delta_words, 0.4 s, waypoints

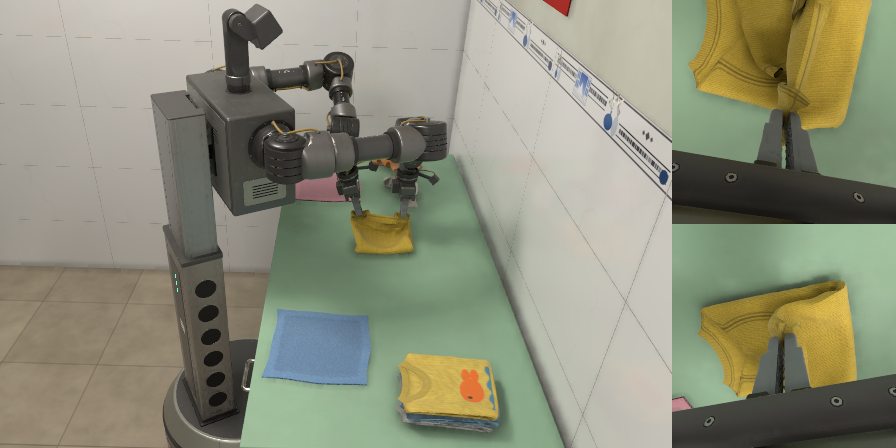R 247 956 1613, 0 100 0, 0 0 -100, 4. L 103 953 1614, 29 96 0, 0 0 -100, 6. Base. Camera 1838, 2 53 85, 100 -3 0

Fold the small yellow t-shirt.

R right 10 down 25 away 35 ccw 2 close 1 L right 10 down 25 away 45 ccw 1 close 2 B500500501
